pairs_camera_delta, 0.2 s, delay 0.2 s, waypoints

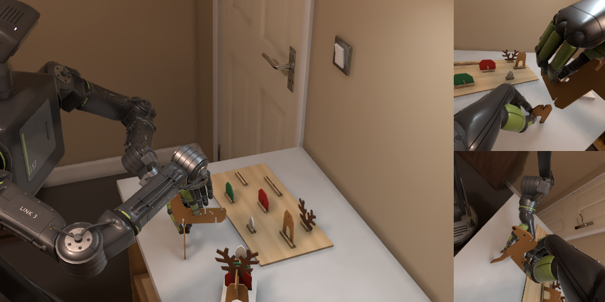R -75 143 1633, 21 83 52, -20 -48 85, 0, tips 17 44 123, 22 58 124, 3 56 121, -12 66 122, -28 68 109. L -109 199 1715, 11 96 -25, -98 6 -20, 0, tips 15 -39 124, 16 -53 126, 6 -44 65, -10 -42 59, -22 -41 53. Base. Camera 1947, 1 -84 -53

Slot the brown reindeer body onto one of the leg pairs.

R: position x=-1 y=+0 z=+0 thumb thumb_x=+1 thumb_y=+15 thumb_z=-7 index index_x=-1 index_y=-7 index_z=-3 middle middle_x=+1 middle_y=-5 middle_z=-3 ring ring_x=+0 ring_y=+0 ring_z=+0 little little_x=+0 little_y=+0 little_z=+0 | L: position x=+1 y=+7 z=-12 rotation rx=-0.5 ry=+0.5 rz=+0.1 thumb thumb_x=+1 thumb_y=-6 thumb_z=-2 index index_x=+2 index_y=+7 index_z=-3 middle middle_x=+0 middle_y=+0 middle_z=+0 ring ring_x=+1 ring_y=+1 ring_z=+1 little little_x=+1 little_y=+1 little_z=+0 | base forward=+0 left=+0 turn_left=-0.1
